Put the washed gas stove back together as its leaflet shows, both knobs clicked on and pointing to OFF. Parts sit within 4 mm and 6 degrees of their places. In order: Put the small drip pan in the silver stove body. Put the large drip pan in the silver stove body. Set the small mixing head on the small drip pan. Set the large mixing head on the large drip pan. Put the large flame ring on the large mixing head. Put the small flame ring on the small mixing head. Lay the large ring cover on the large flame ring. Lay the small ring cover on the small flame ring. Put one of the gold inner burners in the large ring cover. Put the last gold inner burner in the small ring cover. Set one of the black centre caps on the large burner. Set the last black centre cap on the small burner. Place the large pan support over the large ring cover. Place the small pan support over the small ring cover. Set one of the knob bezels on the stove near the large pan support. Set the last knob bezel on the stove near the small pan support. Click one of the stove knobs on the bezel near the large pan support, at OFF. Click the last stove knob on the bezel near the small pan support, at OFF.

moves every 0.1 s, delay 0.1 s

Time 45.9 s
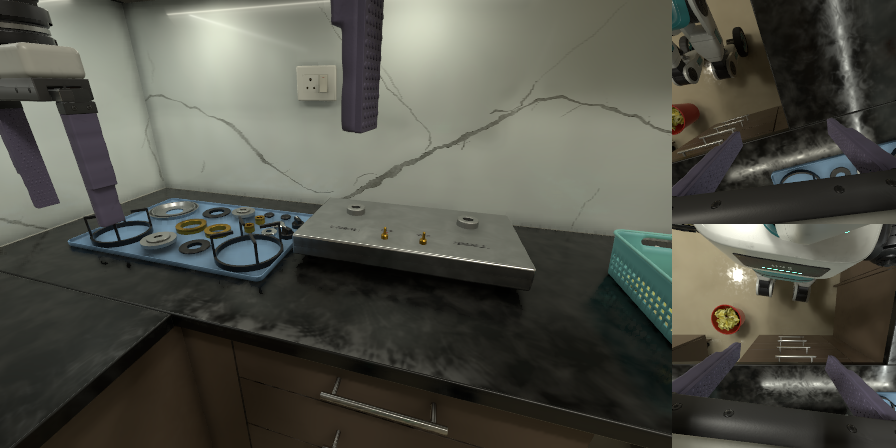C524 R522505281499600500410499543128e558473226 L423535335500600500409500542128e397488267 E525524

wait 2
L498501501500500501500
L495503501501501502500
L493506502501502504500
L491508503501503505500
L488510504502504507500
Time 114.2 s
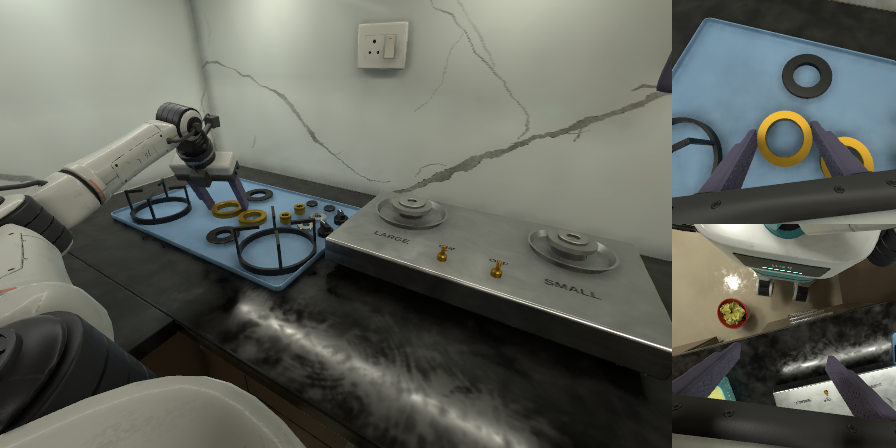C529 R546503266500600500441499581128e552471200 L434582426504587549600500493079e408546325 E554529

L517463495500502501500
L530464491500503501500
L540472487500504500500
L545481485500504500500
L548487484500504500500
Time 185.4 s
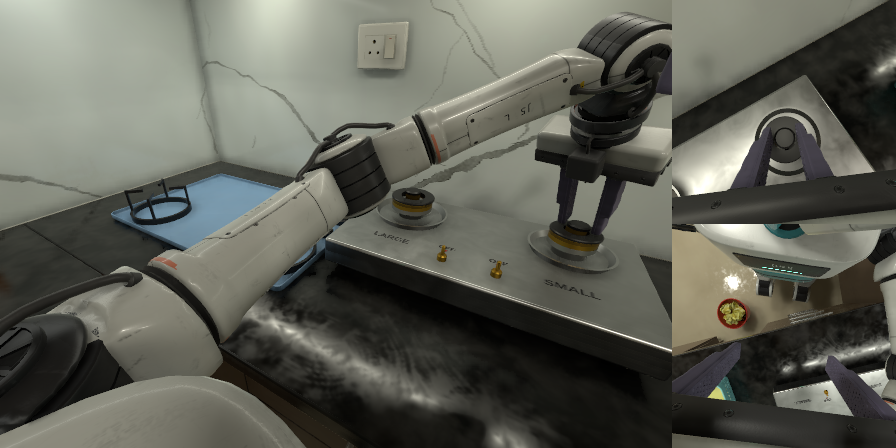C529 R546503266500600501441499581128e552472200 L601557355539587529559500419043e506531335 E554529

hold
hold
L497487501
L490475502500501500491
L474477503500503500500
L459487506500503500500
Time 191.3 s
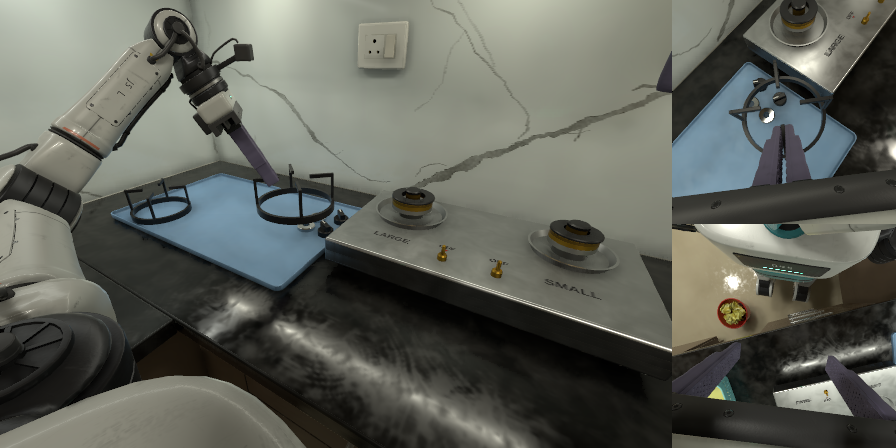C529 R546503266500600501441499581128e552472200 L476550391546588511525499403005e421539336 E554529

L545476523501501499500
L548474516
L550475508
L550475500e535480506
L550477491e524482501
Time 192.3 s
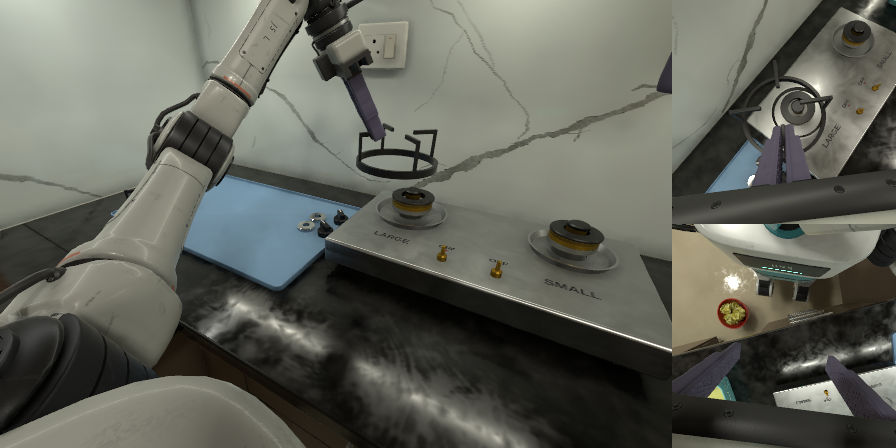C529 R546503266500600500441499581128e552472200 L527533390546588512524501403005e457529348 E554529

L510537491
L502533497
L499519500
hold
hold
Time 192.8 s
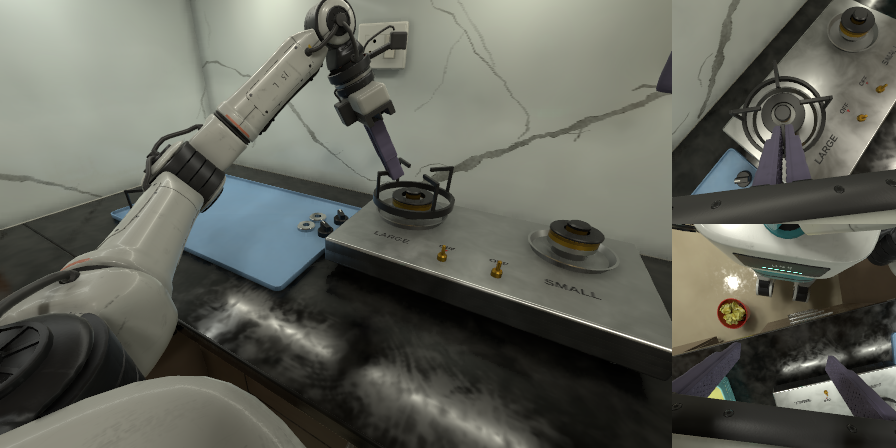C529 R546503266500600500441499581128e552472200 L532549386546588511524500403005e451537348 E554529

hold
hold
hold
L499498500501500498500
hold
L499498500500500499500
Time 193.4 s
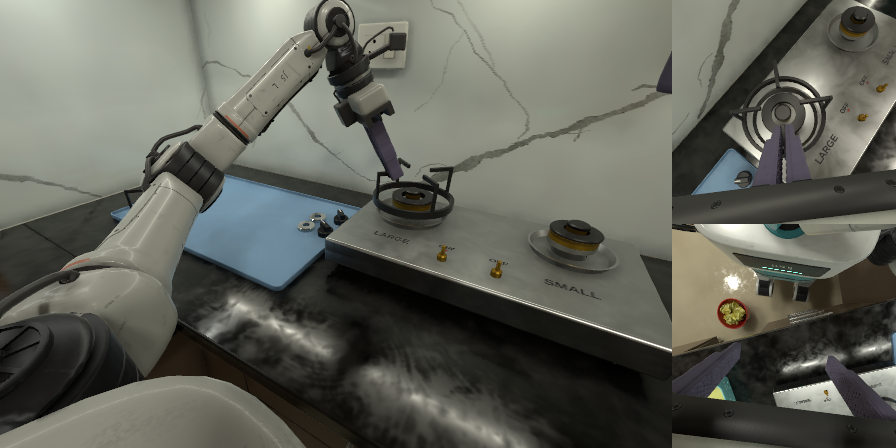C529 R546503266500600500441499581128e552472200 L531549386547587512524500403005e450537348 E554529

hold
hold
hold
L500506499
L501512499
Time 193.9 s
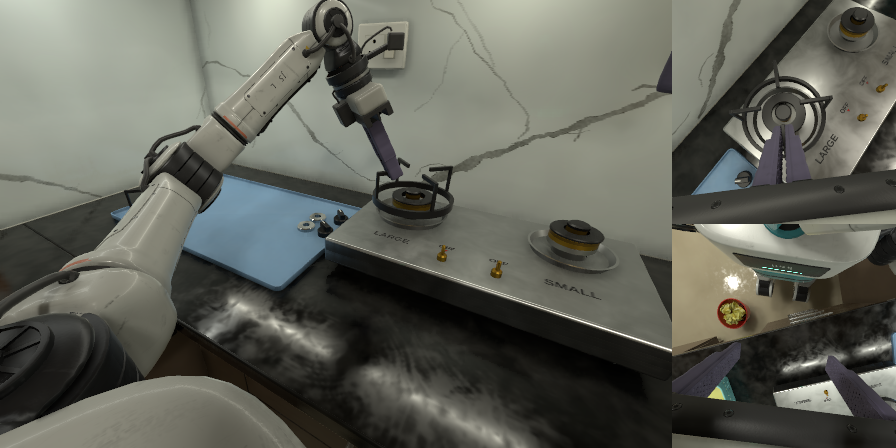C529 R546503266500600500441499581128e552472200 L532549386547587512524500403005e449537348 E554529

L500512499500500500500
L500507500
L500506500
L500506500
L499505500
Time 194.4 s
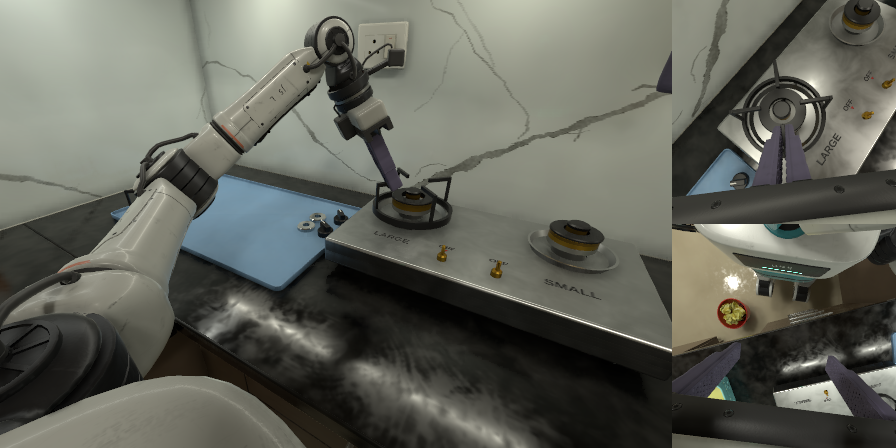C529 R546503266500600501441499581128e552472200 L532555386547588512524500403005e447540347 E554529

L500503499
L500501499
hold
hold
L500501500500500501522
hold
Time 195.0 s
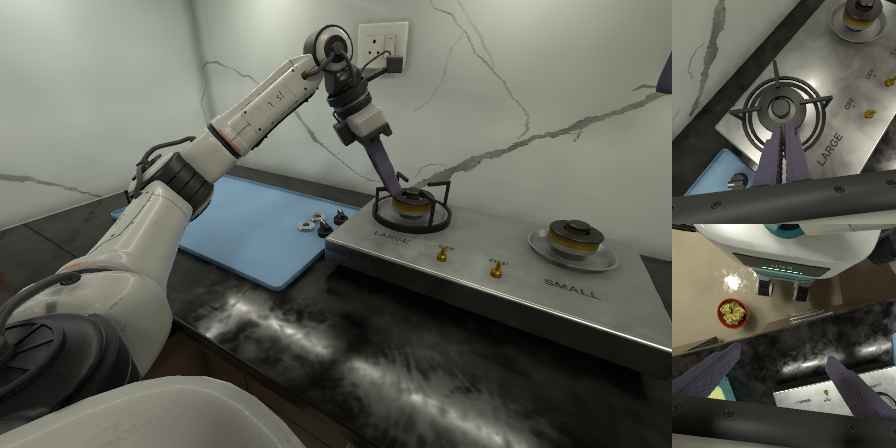C529 R546503266500600501441499581128e552472200 L532557386547587512524500403005e446540347 E554529

hold
hold
hold
hold
hold
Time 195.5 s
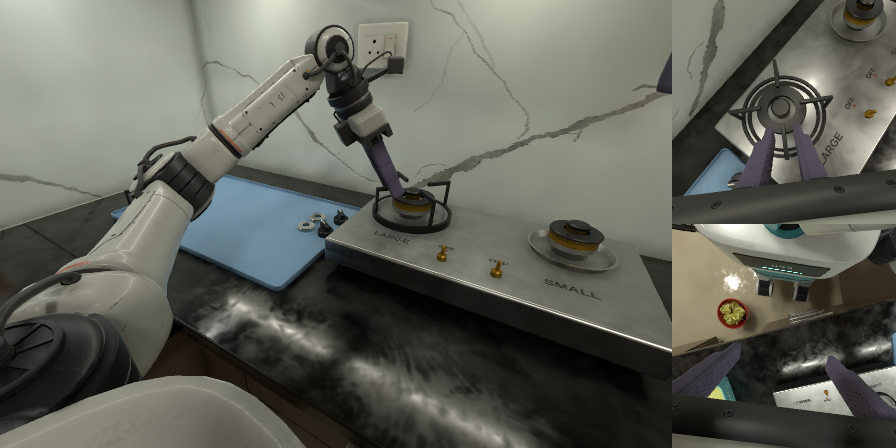C529 R546503266500600501441499581128e552472200 L532557386546588512524500403027e447540347 E554529

hold
L498485501500499500500
L493471502500497499506
L476474505500492499500
L458485509500486499500
L448495511500483499500
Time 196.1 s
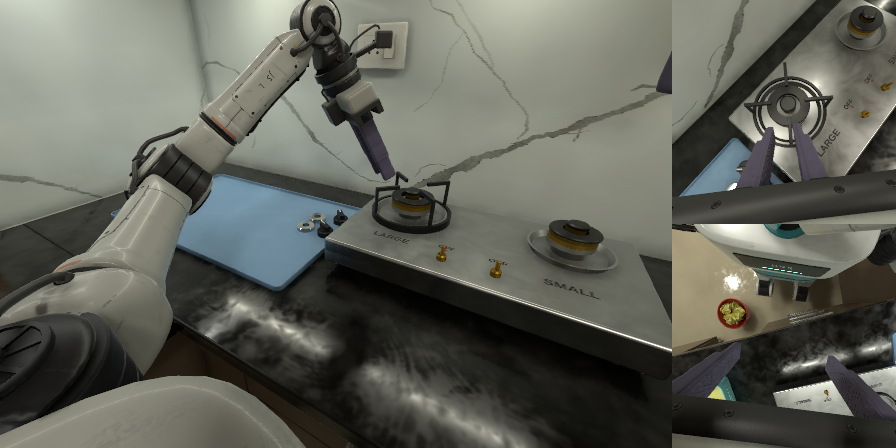C529 R546503266500600501441499581128e552472200 L521547389546587517536500407027e443537346 E554529

L446501511500482499500
L446504511501482499500
L446504512501483499500
L446504512500483500500
L445505511500482500500
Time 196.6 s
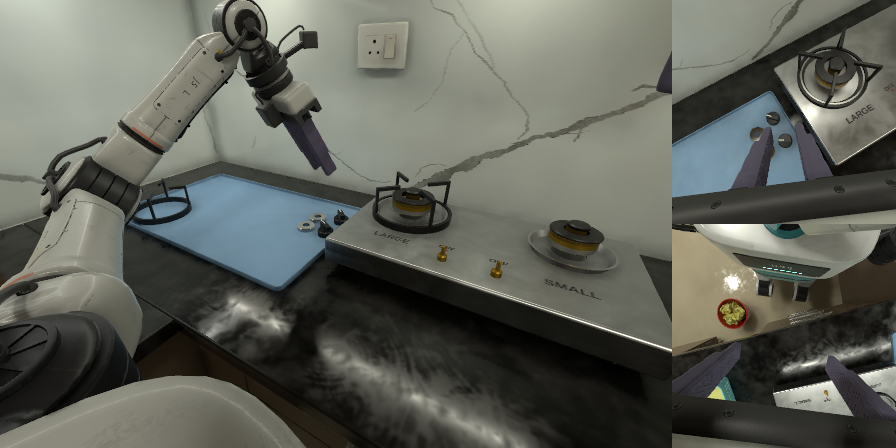C529 R546503266499600501441499581128e552472200 L492548395539586533565500424033e421540337 E554529

L445505511501482499500
L445504511501482499500
L445504511501482500500e477503480
L445505511501482500500e482505483
L445505511501483500500e483504482
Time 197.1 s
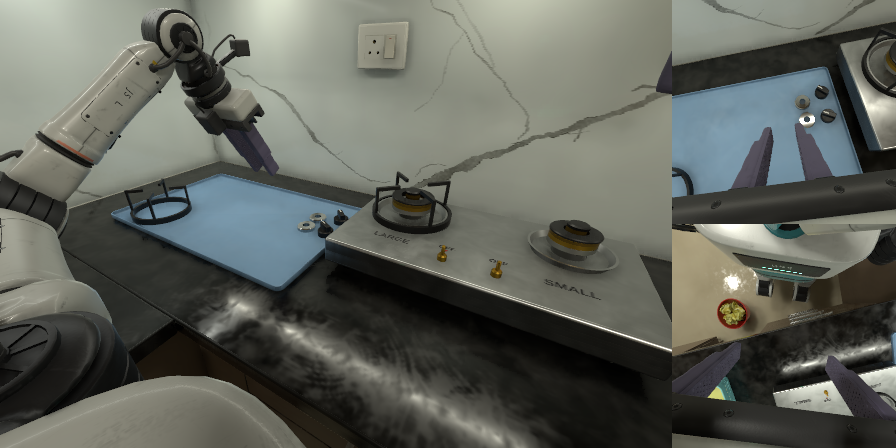C529 R546503266499600501441499581128e552472200 L461551401527585546587500450033e406541324 E554529

L444504511501482500500
L444504511501482500500
L445504511501482500500
L444505511501482500500
L444505510501482500500
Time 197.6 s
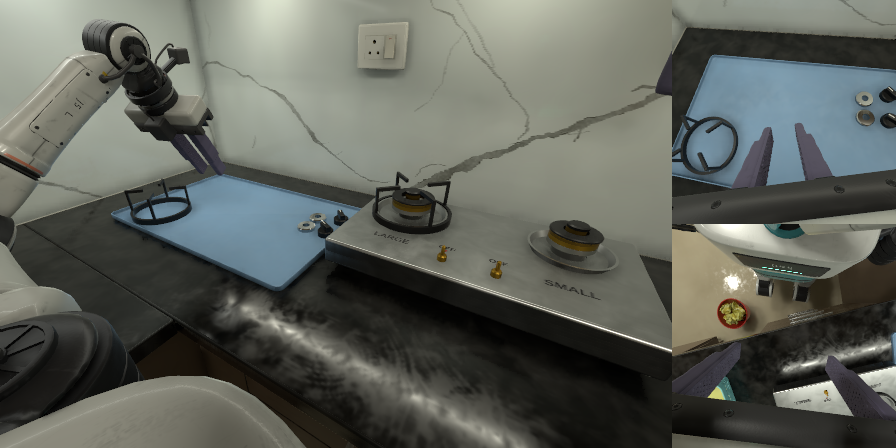C529 R546503266500600501441499581128e552472200 L430553407510584554598500482033e399541315 E554529

L444504510502482500500e494501492
L445504510502482501500e497502496
L445507510501482501500
L449511509501483501500
L462517507501486501500
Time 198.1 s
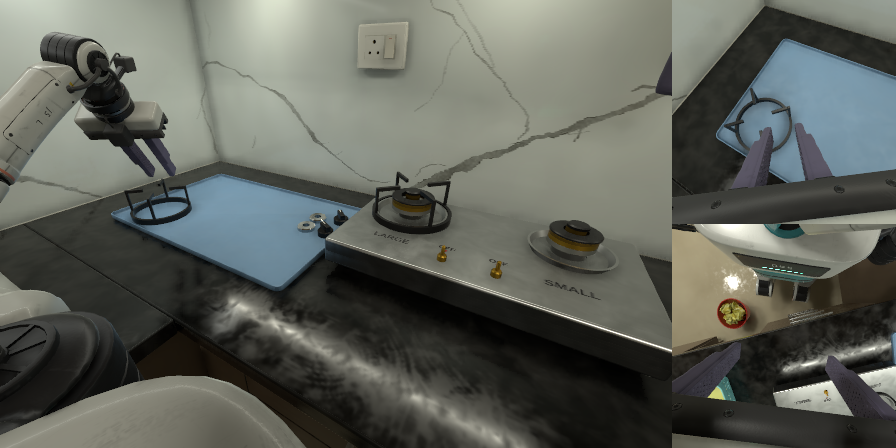C529 R546503266500600501441499581128e552472200 L400557412491583556599500516033e397541311 E554529

L476521505501490501500
L488515502
L497505500501499500500
hold
hold
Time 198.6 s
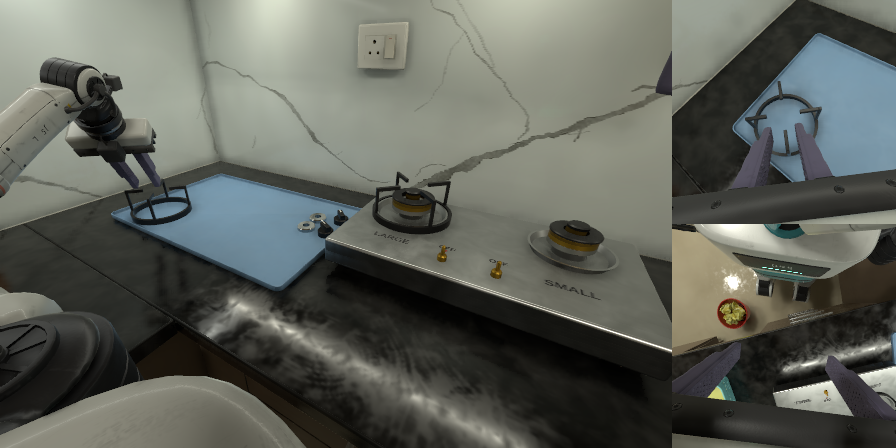C529 R546503266500600501441499581128e552472200 L394563414486582556597500524033e395542309 E554529

hold
hold
L500507500
L500515500
L499518500
L500516500
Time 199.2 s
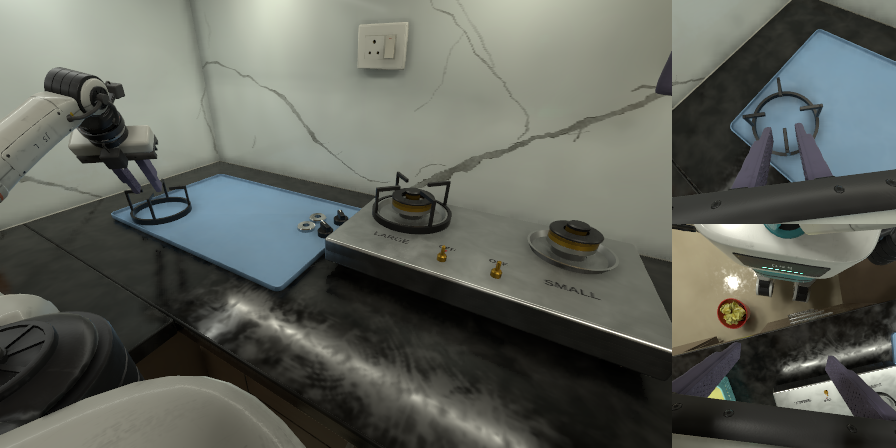C529 R546503266500600501441499581128e552472200 L393569414486582556597500524033e395543307 E554529

L501512500
L500507500e500505500
L500503500
hold
hold
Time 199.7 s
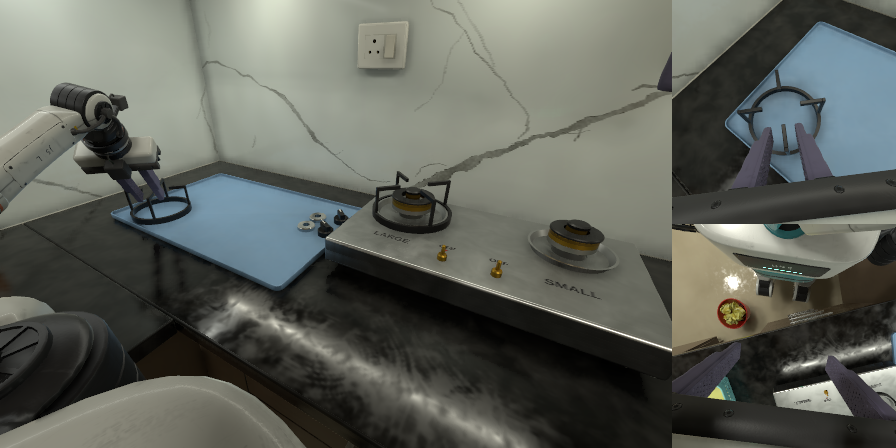C529 R546502266500600501441499581128e552472200 L393572414486582556597500524033e394545307 E554529

L500500500500500500466
hold
hold
hold
hold
hold
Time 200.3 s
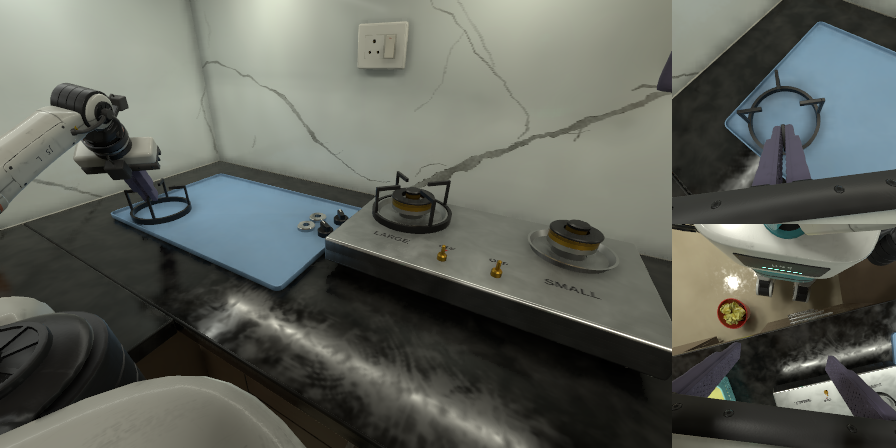C529 R546503266500600501441499581128e552472200 L394572414486582556597500524005e394545307 E554529

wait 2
L500485500
L502469499500502500500
L508456498501504500500
L514451496501505501500e509490515
L522452494501507501500
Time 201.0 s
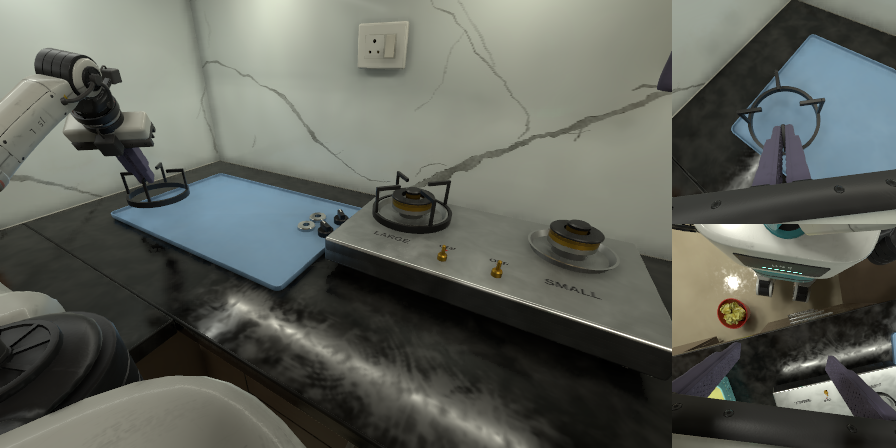C529 R546503266500600500441499581128e552472200 L397555412489583555598500519005e397540312 E554529

L529457492502508500500
L536463489502509500500
L542469487501510500500
L547476487501511500500e503488502
L549481486501511500500e499482495
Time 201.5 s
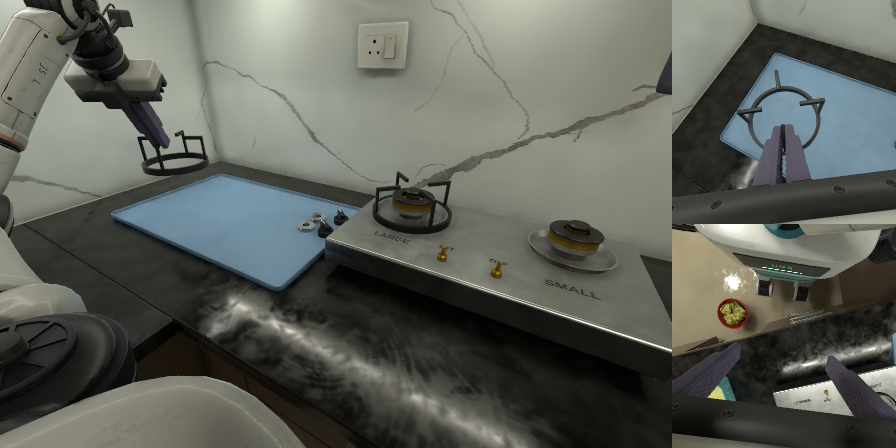C529 R546503266500600500441499581128e552472200 L417537406499582557600500501005e401535317 E554529

L549485484501511500500e497480491
L551489484501512500500e498478491
L552493484501512499500e500483495
L552495484500512499500
L552496484501512499500
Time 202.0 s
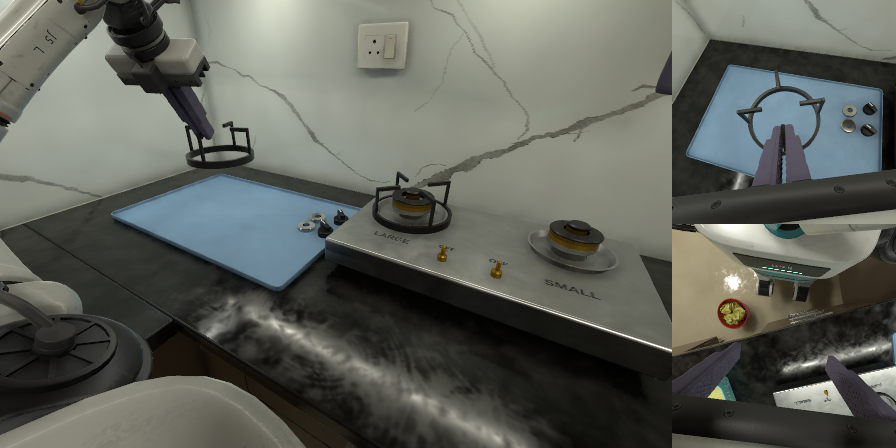C529 R546503266500600500441499581128e552472200 L445532398511582556598500480005e402526316 E554529

L553498484501512499500e507493506
L552498484501511499500e508491506
L552499483500511500500
L553499484501512499500
L552499484501512499500
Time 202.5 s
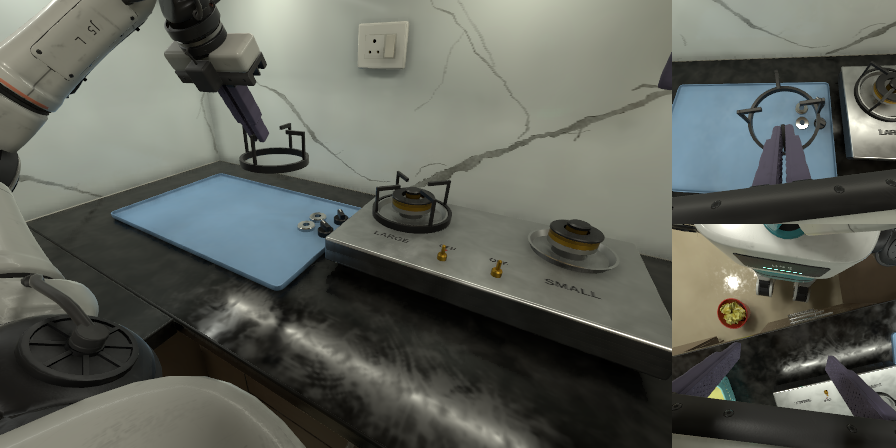C529 R546502266500600500441499581128e551472200 L474532388523582552591501459005e408523322 E554529

L551498484501512499500
L552498484500512499500
L552497484501511499500
L552497483501511499500
L552498483501512499500
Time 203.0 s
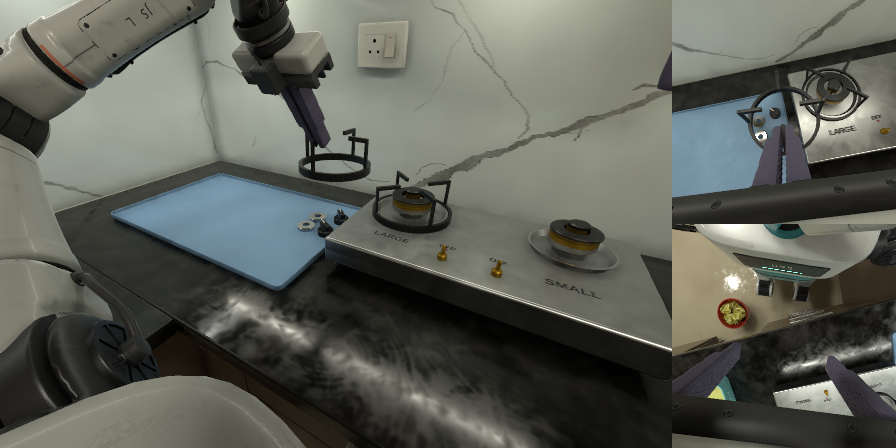C529 R546502266500600500441499581128e552472200 L502532379533583545580501440005e417510325 E554529

L552498484501512498500
L552497484501512498500
L551497484501511499500
L551497484501511499500
L552497484501512499500
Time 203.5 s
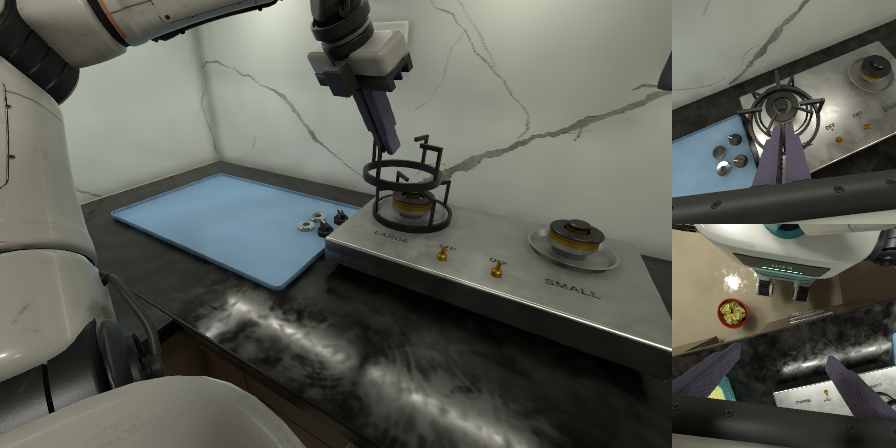C529 R546502266500600500441499581128e551472200 L531532370543583536565500424005e432496325 E554529

L552497484501512499500e533488506
L552497484501511498500e535491507
L551497485501511498500
L551497485501511498500
L552497484501511499500
